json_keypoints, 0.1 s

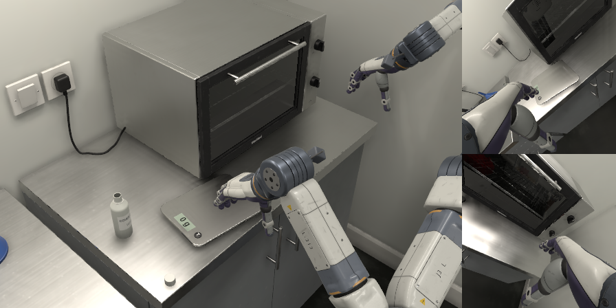R 451 26 194, 0 0 -100, 100 0 0, 96, tips 15 -12 123, 21 106 124, 4 106 125, -13 107 122, -28 104 102. L 360 526 152, 0 0 -100, -100 0 0, 96, tips 15 12 123, 21 -106 124, 4 -106 125, -13 -107 122, -28 -104 102. Camera -187 1042 909, 60 -51 -62, -65 -76 0
{"right": {"points": [450.7, 26.2, 313.8, 392.7, 26.2, 193.8, 508.7, 26.2, 193.8], "thumb": [14.9, -12.0, 123.1], "index": [21.1, 105.6, 124.2], "middle": [3.9, 106.3, 125.3], "ring": [-12.5, 106.7, 121.6], "little": [-28.1, 104.4, 102.2]}, "left": {"points": [360.0, 525.7, 271.8, 302.1, 525.8, 151.8, 418.1, 525.7, 151.8], "thumb": [15.0, 12.0, 123.1], "index": [21.1, -105.7, 124.2], "middle": [4.0, -106.2, 125.3], "ring": [-12.6, -106.9, 121.5], "little": [-28.2, -104.4, 102.2]}}

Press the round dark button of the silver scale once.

{"right": {"points": [450.7, 26.2, 292.8, 392.7, 26.3, 172.8, 508.7, 26.1, 172.8]}, "left": {"points": [360.1, 525.7, 250.8, 302.1, 525.8, 130.8, 418.1, 525.6, 130.8]}}
